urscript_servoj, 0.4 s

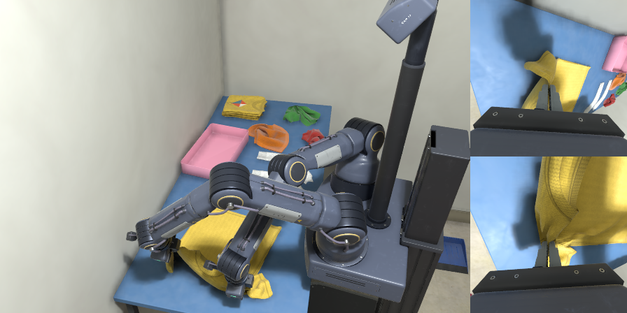R joints -56 103 16 35 -38 82 71, 328 273 30, 3 -35 -94, 9 -93 35, 3. L joints 18 52 -5 74 19 57 -27, 558 270 129, 6 -52 -85, 9 -85 53, 3. Torso joints 571. Base. Camera 28 1018 1159, 30 -74 -60, -93 -36 -3
servoj([-0.9790, 1.7970, 0.2813, 0.6193, -0.6680, 1.4234, 1.2398]) # right
rq_move(248) # right
servoj([0.3195, 0.9077, -0.0838, 1.2943, 0.3294, 0.9863, -0.4680]) # left
rq_move(248) # left
set_torso([0.571])
set_base([0.000, 0.000, 0.0000])

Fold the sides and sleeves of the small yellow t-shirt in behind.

servoj([-0.9790, 1.7976, 0.2815, 0.6179, -0.6678, 1.4238, 1.2390]) # right
rq_move(255) # right
servoj([0.3644, 0.9172, -0.0728, 1.3641, 0.3365, 0.9171, -0.5306]) # left
rq_move(255) # left
